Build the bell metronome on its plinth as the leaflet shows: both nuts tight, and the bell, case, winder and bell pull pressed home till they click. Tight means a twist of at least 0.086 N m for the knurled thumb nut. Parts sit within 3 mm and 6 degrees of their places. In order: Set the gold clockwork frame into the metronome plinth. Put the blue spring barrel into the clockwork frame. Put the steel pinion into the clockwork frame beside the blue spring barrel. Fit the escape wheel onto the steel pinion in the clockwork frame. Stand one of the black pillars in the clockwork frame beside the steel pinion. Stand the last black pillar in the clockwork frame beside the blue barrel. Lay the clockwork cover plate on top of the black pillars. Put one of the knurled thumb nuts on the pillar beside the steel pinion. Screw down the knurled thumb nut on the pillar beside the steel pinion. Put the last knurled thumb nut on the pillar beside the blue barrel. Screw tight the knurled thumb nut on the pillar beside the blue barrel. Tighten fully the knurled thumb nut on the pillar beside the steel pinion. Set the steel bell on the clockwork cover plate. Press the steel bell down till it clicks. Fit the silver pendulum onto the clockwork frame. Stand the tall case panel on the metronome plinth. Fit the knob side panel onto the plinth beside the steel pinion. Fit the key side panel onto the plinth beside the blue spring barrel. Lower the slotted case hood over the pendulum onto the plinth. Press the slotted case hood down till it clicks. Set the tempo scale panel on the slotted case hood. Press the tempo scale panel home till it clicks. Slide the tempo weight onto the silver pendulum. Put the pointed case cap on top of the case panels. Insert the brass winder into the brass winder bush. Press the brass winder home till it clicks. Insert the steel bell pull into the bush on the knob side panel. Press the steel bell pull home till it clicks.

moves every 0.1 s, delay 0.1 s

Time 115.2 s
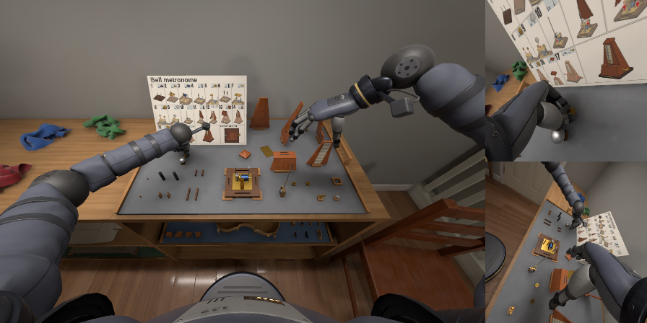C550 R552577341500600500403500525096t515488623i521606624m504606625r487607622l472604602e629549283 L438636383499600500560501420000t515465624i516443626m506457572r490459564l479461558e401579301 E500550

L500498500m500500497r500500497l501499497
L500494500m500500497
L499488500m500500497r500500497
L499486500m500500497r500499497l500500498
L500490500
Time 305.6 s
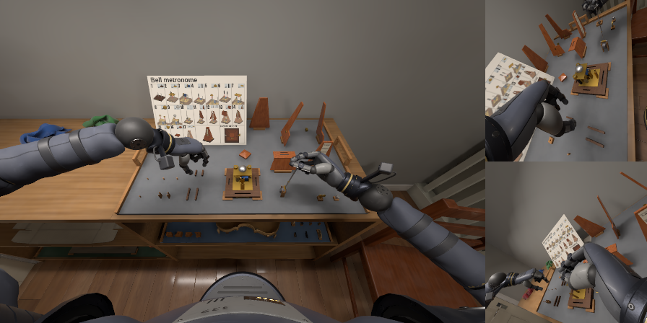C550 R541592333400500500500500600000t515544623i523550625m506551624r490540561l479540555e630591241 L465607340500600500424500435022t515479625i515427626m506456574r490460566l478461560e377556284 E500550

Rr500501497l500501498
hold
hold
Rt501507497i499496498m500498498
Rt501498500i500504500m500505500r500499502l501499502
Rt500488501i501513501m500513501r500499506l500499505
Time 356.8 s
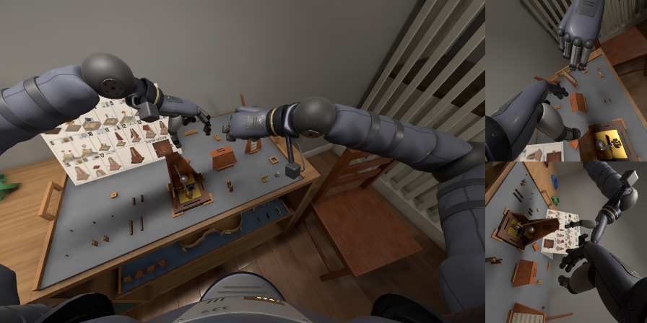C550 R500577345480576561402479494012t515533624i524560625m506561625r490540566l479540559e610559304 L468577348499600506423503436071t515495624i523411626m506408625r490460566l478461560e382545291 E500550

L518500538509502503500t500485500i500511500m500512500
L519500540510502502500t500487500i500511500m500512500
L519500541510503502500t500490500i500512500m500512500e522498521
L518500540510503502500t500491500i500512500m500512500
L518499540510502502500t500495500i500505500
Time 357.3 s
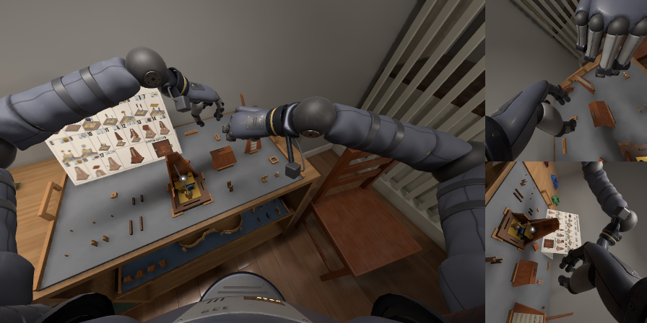C550 R499576345480577561402479494012t515533624i524560625m506561625r490540566l479540559e610559304 L478576370495597522420509441034t515477624i523429626m506427625r490460566l478461560e394544303 E500550

L518500540510502502500t501489497i500506498m500506498r500500499l501499499
L518500541510503502500t500498500i500503500m500504500r500501500l501500500
L518501541510503503500t501491498i500506499m500505499r500500499l500500499
L519501541511502503500t500505502i500498501m500498501r500500501l500500501
L519500541511502502500t500495499i500503499m500503499r500499500l500499500e529502515
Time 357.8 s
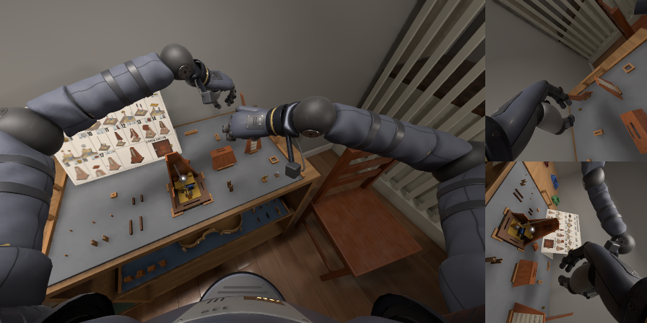C550 R499576345480576561402479494012t515533624i524560625m506561625r490540566l479540559e610559304 L486577390492593537417514447018t515468623i523436625m506435624r490460566l479461559e406546311 E500550

Re500498500 L518500540510503502500t502482494i499510497m500510497r500499498l500499498e530500514
L518500540510503502500t500499500i501500500m501500500r500501500l501500500
L518501539510502502500t499507502i501497501m500498501r500501501l500501501
L517501538510502502500l500500501
L515503535510503502500m500498501
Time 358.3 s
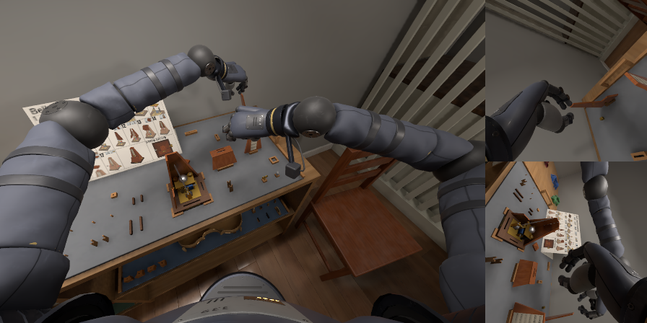C550 R500576345480576561402479494012t515533624i524560625m506561625r490540566l479540559e610558304 L496577412490585553414519453017t515467624i524436625m506435624r490460566l479461560e423547318 E500550

L513506530509502502500
L510512524508502501500
L507515517506501501500
L503510509
hold
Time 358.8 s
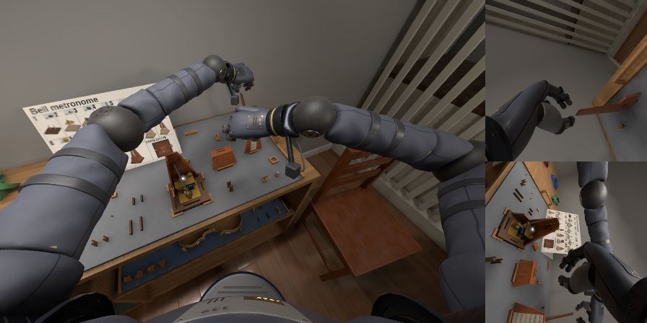C550 R499576345480577561402479494012t515533624i524560625m506561625r490540566l479540559e610558304 L501582425490577563412522459022t515471624i524435625m506434625r490460566l478460559e438552321 E500550

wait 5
L500499500
hold
hold
hold
L501509500
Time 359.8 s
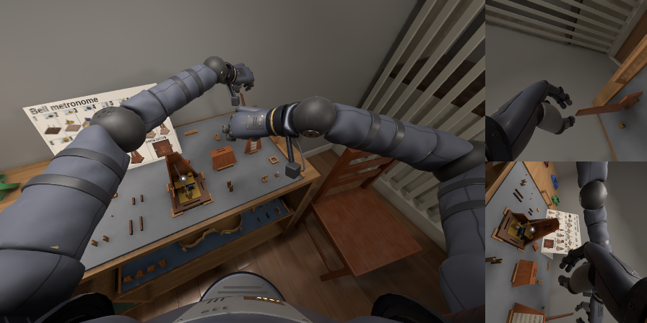C550 R499576345480577561402479494012t515533624i524560625m506561625r490540566l479540559e610558304 L501582426490577563412522459022t515471624i524435625m506434625r490460566l478460559e439552322 E500550

L501518500
L500521500500501500500
L500517500
L500510500
hold
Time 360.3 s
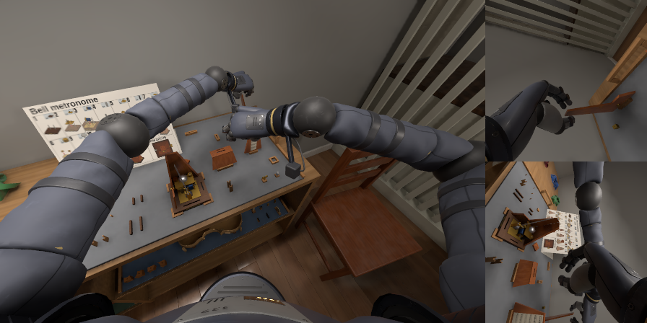C550 R500576345480577561402479494012t515533624i524560625m506561625r490540566l479540559e610558304 L502590426490577563411522460022t515471624i524435625m506434625r490460566l478460559e440557321 E500550

hold
Lt500495500i500503500m500504500
Lt500494500i500504500
Li500504500m500505500
Lt500495500i500504500m500505500
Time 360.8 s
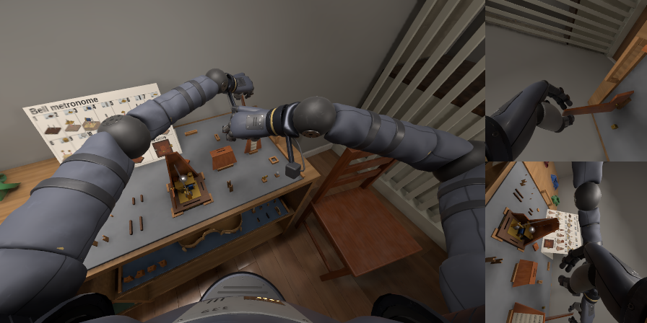C550 R499576345480577561402479494012t515533624i524560625m506561625r490540566l479540559e610558304 L502591426490577563411522459015t515467625i524438625m506438625r490460566l478460559e440557321 E500550

Lt500495500i500504500m500505500
Lt500495500i500504500m500505500
Lt500495500i500505500m500505500
Lt500495500i500505500m500505500
Lt500500499i499505500m500500499
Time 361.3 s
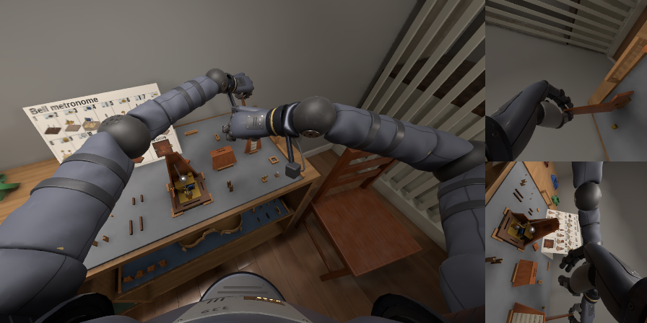C550 R499576345480577561402479494012t515533624i524560625m506561625r490540566l479540559e610558304 L502590426490577563411522460003t515462625i524444626m507445626r490460566l478460559e440557321 E500550

Lt501490497i499503499m500504498r500499499
Lt503473488i497511495m499512494r500500498l501500498
Lt506458477i496518491m498518490r500500497
Lt507456473i495521489m498521487r500500497l501500497
L500496500r500500497e499494500
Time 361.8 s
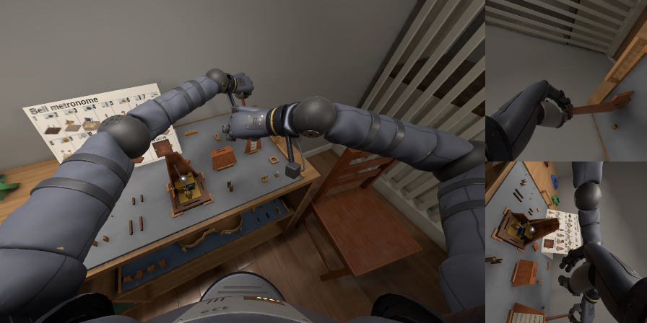C550 R499576345480577561402479494012t515533624i524560625m506561625r490540566l479540559e610558304 L502591426490577563411522459000t514459624i521445625m507445625r490460564l479460558e440557321 E500550

L500491500i498522489r500500497l500500498
L499485500i496521489r500500497l500500498
L500483499r500500497l500500498
L500488499
Lr500499497l500499498
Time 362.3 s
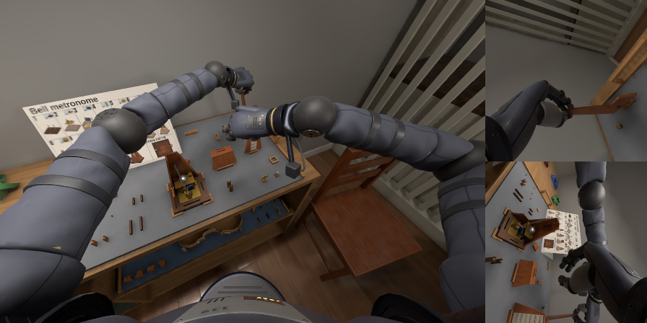C550 R499576345480577561402479494012t515533624i524560625m506561625r490540566l479540559e610558304 L502585426490577563411522460000t514459624i524446625m506445625r490460560l479460554e440553322 E500550

L500499500
hold
L500498499r500499499l500499498
L500489497
L500477494
L500463491r499499499
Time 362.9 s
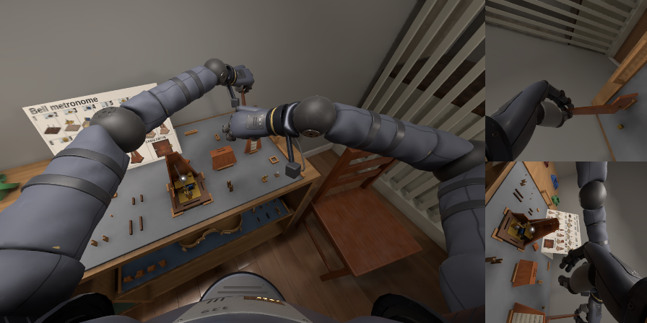C550 R499576345480577561402479494012t515533624i524560625m506561625r490540566l479540559e610558304 L502582425490577563411522460000t514459624i524446625m506445625r490459557l478459551e439552321 E500550

L500453487
L500449486
L500451485e490473496
L500457481e487474495
L500464474
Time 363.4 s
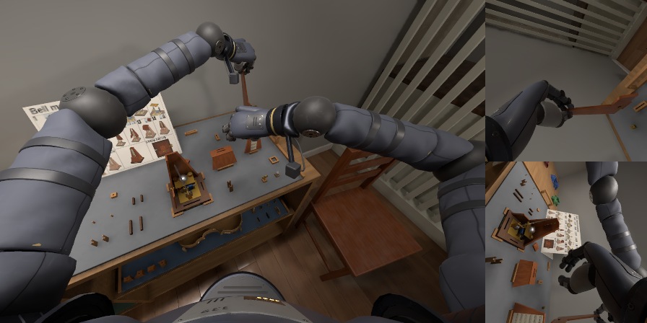C550 R499577345480576561402479494012t515533624i524560625m506561625r490540566l479540559e610558304 L502557418490576564411523460000t514459624i524446625m506445625r490458556l478458551e432538320 E500550

L500479462
L499491455
L499499459
L500501469
L501501484
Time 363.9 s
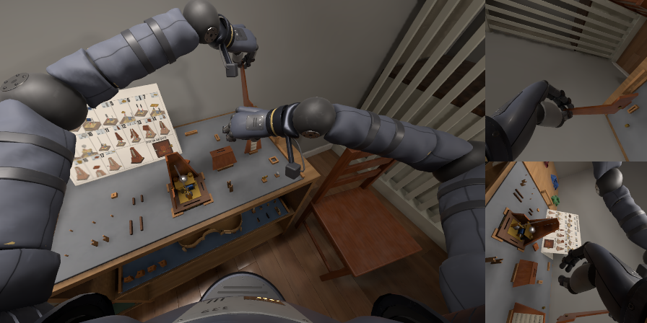C550 R500577345480577561402479494012t515533624i524560625m506561625r490540566l479540559e610559304 L502549400490576564411523460000t514459624i524446625m506445625r490458556l478458551e421534317 E500550

L501501495
hold
hold
B500500501
B500500508
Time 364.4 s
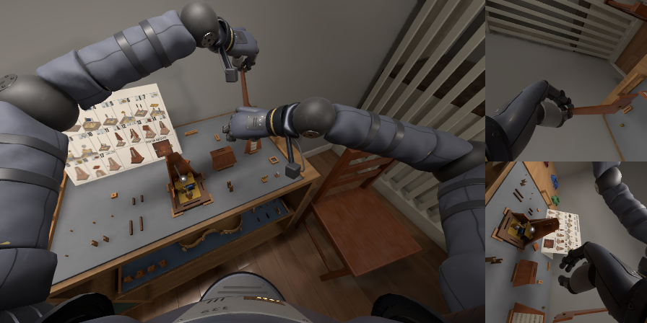C550 R499577345480577561402479494012t515533624i524560625m506561625r490540566l479540559e610558304 L502550396490577563411522459000t514459624i524446625m506445625r490458556l478458551e418534316 E500550

B500500522
R499500500 L498500500 B500500539
R497500500 B500500553
L495500500500499499500 B500500564
B500500570
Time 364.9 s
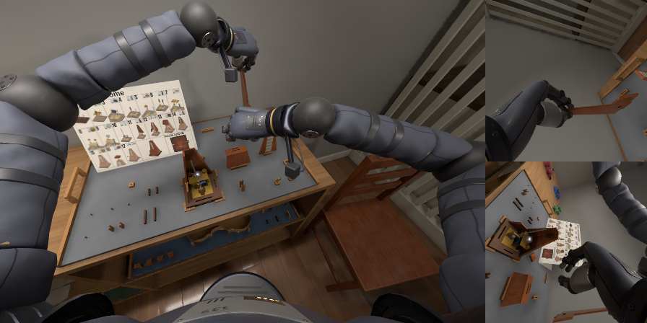C550 R499577345480576561402479494012t515533624i524560625m506561625r490540566l479540559e611559302 L502550396490577563411522459000t514459624i524446625m506445625r490458556l478458551e420534318 E500550

R499500499 B500500571
L501499499 B500500568
B500500562
B500500553
B500500540
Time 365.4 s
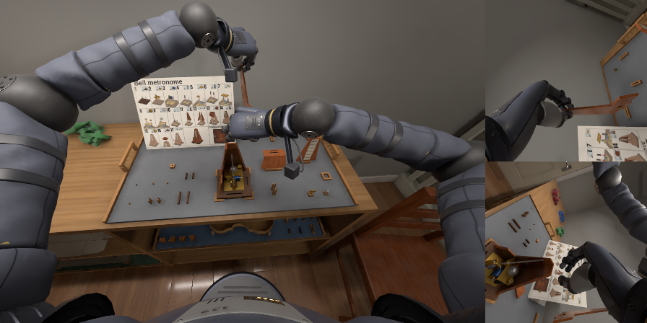C550 R499577344480577561402479494012t515533624i524560625m506561625r490540566l479540559e610559305 L501550396490577563412523459000t514459624i524446625m506445625r490458556l478458551e418535316 E500550

R502499500 B500500524
L503499499
R503500500 L504500500
L503500500
L501500500
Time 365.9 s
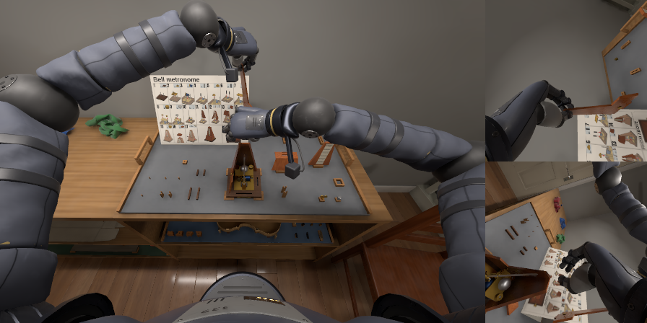C550 R499577345480576561402479494012t515533624i524560625m506561625r490540566l479540559e609559304 L502550396490577563412523459000t514459624i524446625m506445625r490458556l478458551e418535316 E500550

hold
hold
hold
hold
R512500502499501499500 L500495489500501500500
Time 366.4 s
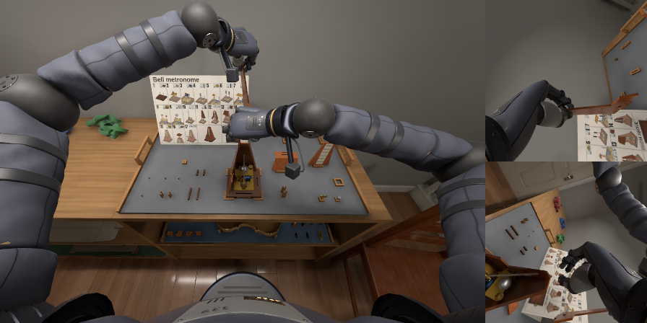C550 R499577345480577561402479494012t515533624i524560625m506561625r490540566l479540559e610559304 L502550396490577563412523459000t514459624i524446625m506445625r490458556l478458551e419535316 E500550

R524500504498503498500 L500489477500502500500
R539499506498505497500 L501481464500504500500
R549498508497507496500 L501476454500505500500
R554499510497507495500 L501474449500505500500
R553502510496507495500 L501475449500505500500e484483488
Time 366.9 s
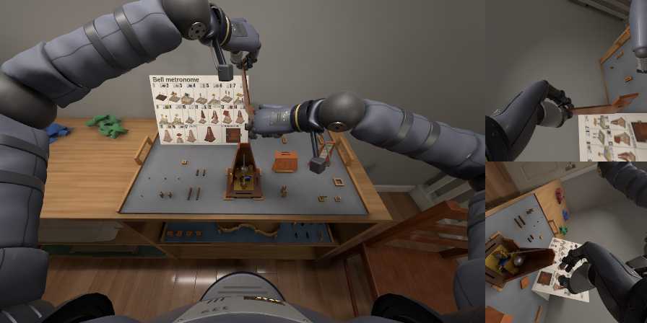C550 R521577349490580559401485504012t515533624i524560625m506561625r490540566l479540559e622555293 L502540376495576564409523465000t514459624i524446625m506445625r490458556l478458551e411530312 E500550

R549509509496507495500 L501476450500505500500e486482488
R544518508496507495500 L500476450500505500500e489482488
R537530507496507496500 L501477450499505500500
R532539507496507496500 L502479450499505500500
R528545506496507495500 L503484448499505500500t507458474i494521489r500499499
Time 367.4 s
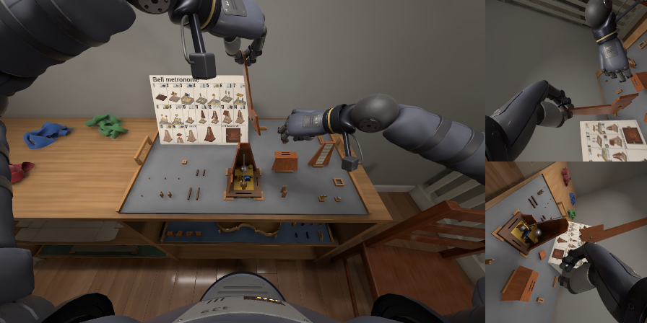C550 R542587352502584554402492516012t515533624i524560625m506561625r490540566l479540559e630555282 L503529352500576565407524473000t514459624i524446625m506445625r490458556l478458551e406523307 E500550

R525546505496507496500 L503490447500505500500
R520539504497506497500 L504500453500505500500
R514528503498504497500e501503496 L504512462499505500500e495498496
R508515502 L504525479499506500500e494507499
L502536496499506500500
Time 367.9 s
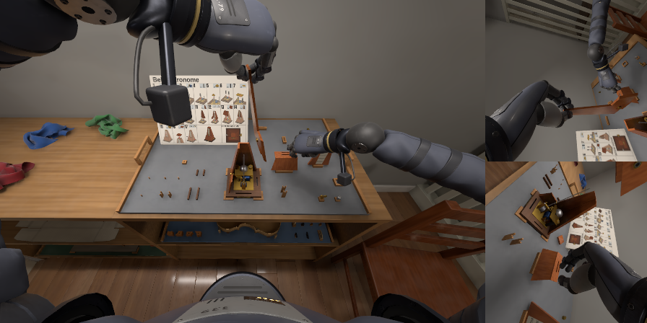C550 R553607355513586549403500526012t515533624i524560625m506561625r490540566l479540559e632559277 L506530328507576565404524483000t514459624i524446625m506445625r490457556l478458551e402520303 E500550

L501546510500505500500
L501551516500505499500
L502553518500505499500
L502553518500505500500
L501553517500505500500e492535499
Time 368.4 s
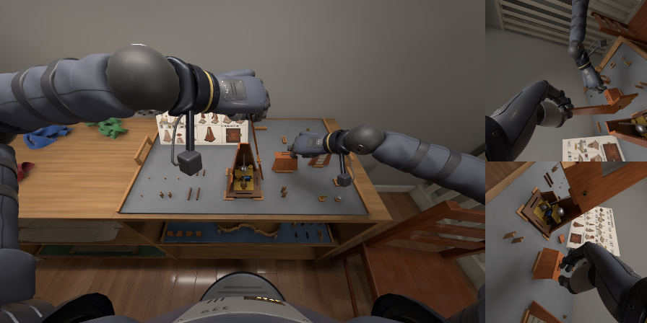C550 R553607355513586549403500526012t515533624i524560625m506561625r490540566l479540559e632559277 L507554335513576564403524491000t514459624i524446625m506445625r490457556l478458551e399535305 E500550

L501552517500505500500
L501551517500505499500
L501549516500505499500
L500538510
R500500500500501500500 L500524504501501500500
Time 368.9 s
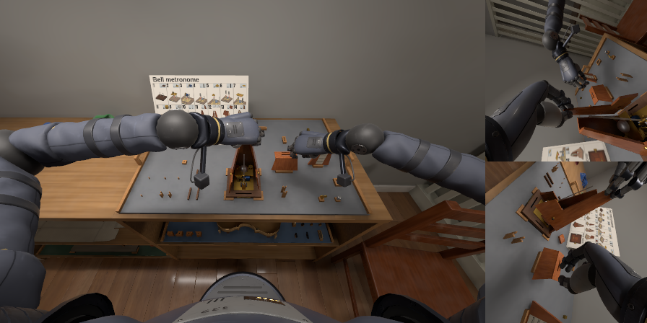C550 R553607355513586549403500526012t515533624i524560625m506561625r490540566l479540559e632559277 L508581343519576562403525500000t514459624i524446625m506445625r490457556l478458551e396553304 E500550

L500511500
hold
hold
hold
L500500502
L500501503
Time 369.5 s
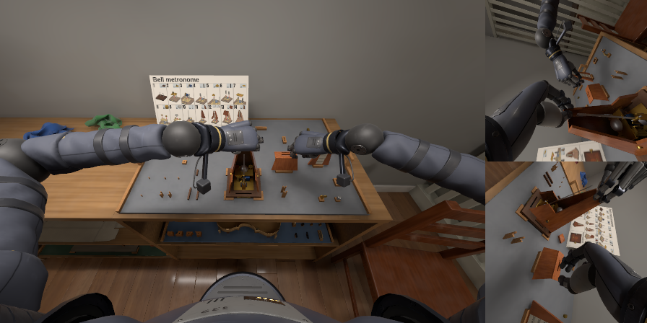C550 R553607355513586548404500527012t515533624i524560625m506561625r490540566l479540559e632559277 L508586344519575563403525500000t514459624i524446625m506445625r490457556l478458551e396558304 E500550

hold
L500500500499499500500
hold
L500500500500500500500
hold
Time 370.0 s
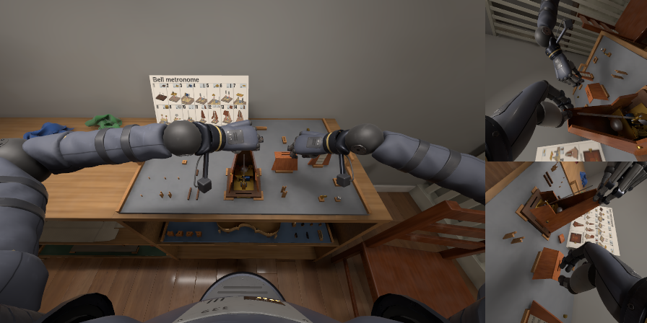C550 R553607355513586548404500527012t515533624i524560625m506561625r490540566l479540559e632559277 L508586345519576563403525499000t514459624i524446625m506445625r490457556l478458551e396558304 E500550

hold
L500501500
L500503500
L500505500
L499505500
L499503500
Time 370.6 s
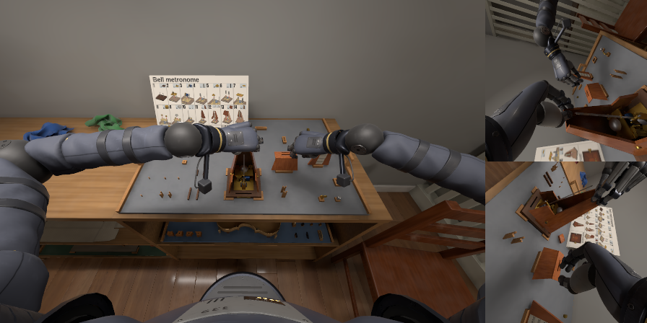C550 R553607355513586548404500527012t515533624i524560625m506561625r490540566l479540559e632559277 L508588345519576563403525500000t514459624i524446625m506445625r490457556l478458551e396558304 E500550

L500501500t506459474i495522488
hold
hold
hold
L500506500
L500511500
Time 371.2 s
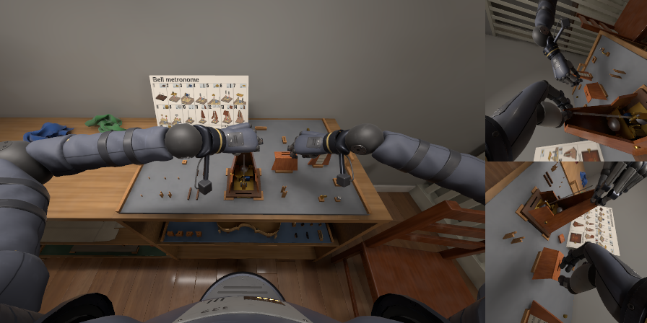C550 R553607355513586548404500527012t515533624i524560625m506561625r490540566l479540559e632559277 L508588345519576563403525500000t513459624i522446625m506445625r490457556l478458551e396560304 E500550

L500514499
R500500500 L499516499
L500516500
L500513501498500501500t509458474i497521490
L500506502
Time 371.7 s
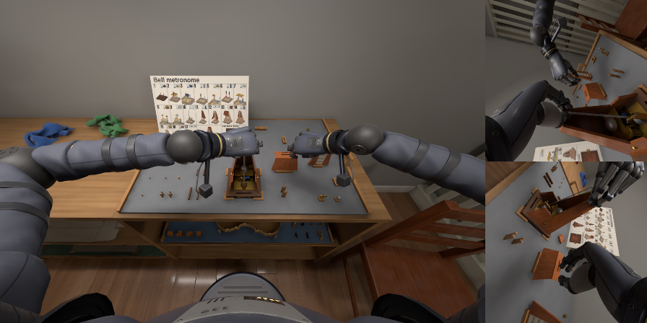C550 R553607355513586549404500527012t515533624i524560625m506561625r490540566l479540559e632559278 L508591345520574564403526500000t511458623i522446625m505445625r490457556l478458551e396562304 E500550

L500500502t507467483i498516493m500517491
L501499502t502488496i499506498m500506498
L500500501t499501500i499500500m500499500
Lt499502500i499498500m501498500
Lt499503499i499497499m500497499
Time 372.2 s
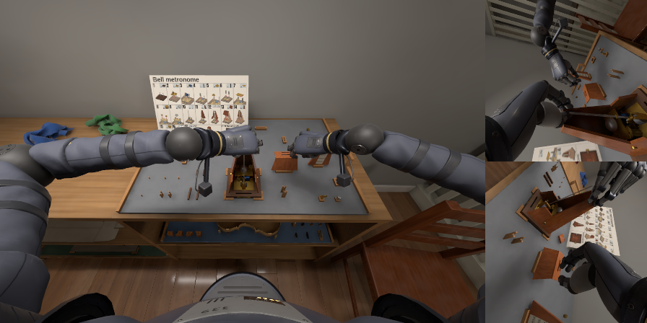C550 R553607355513586548404500527012t515533624i524560625m506561625r490540566l479540559e632559277 L508590345519575563403525500000t512460624i523445626m505444626r490457556l478458551e396561303 E500550

Lt499503499i499496499m500496499
Lt501507500i500494500m501495500r500502504l500501504
L500500500t503507501i501496501m501498501r500501504l500501503
Lt503508501i502500500r500502507l501502506
Lt503506501l500500503
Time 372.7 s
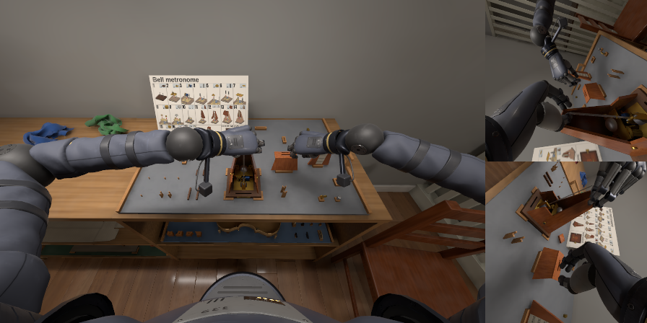C550 R553607355513586548404500527012t515533624i524560625m506561625r490540566l479540559e632559277 L508590345519576563403525500011t513464623i522438625m506438625r490459559l478459553e396561303 E500550

Lt502505501r500500504l500500503
Lr500500502l500500502
Lr500500502
Lt499503501r500500502
Rt500495501i499507502m500496498 Lt498503501r500500502l501500501
Rt500482503i498522504m499486486
Rt500466502i495535502m499482468 Lt497502500
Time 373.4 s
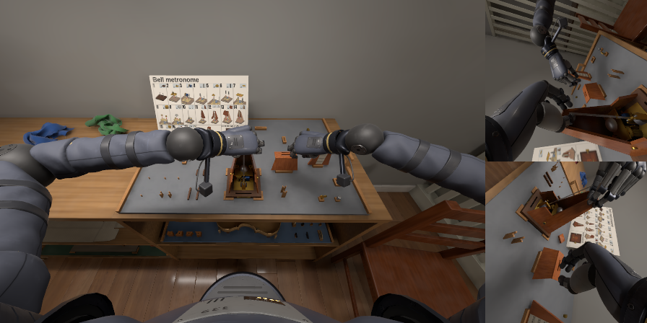C550 R553607355513586548404500527013t514533624i524561625m506560625r490540566l479540559e632559277 L508590345519576563403525500014t517468625i524440625m506439626r490459565l478460558e396561304 E500550

Rt501461498i492537497m499489458 Ll500501501
Rt501471496i493525495m501498466
Rm501501481 Lt497502500
hold
Rm500499497 Lt496501500
